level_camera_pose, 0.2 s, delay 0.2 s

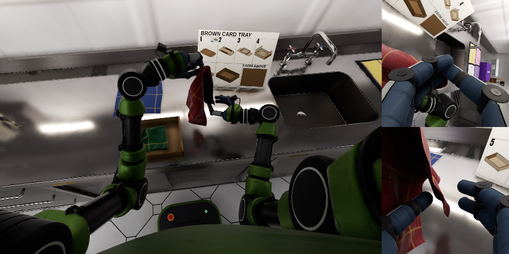R 105 628 472, -59 34 73, 78 1 62, 29, tips 0 -24 146, 12 22 147, -12 22 147. L 27 406 459, 65 51 57, 57 -82 8, 0, tips 0 5 146, 12 0 146, -12 -5 148. Base. Camera 813, 0 88 48, 100 0 0
R526657368441534573578501562029t500500500i500500500m500500500 L507602365565551557557418508000t500500500i500500500m500500500 B500500500

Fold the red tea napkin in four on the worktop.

R526657368441534573578501563018t500505500i500495500m500494500 Lt500486493i500509495m500515493
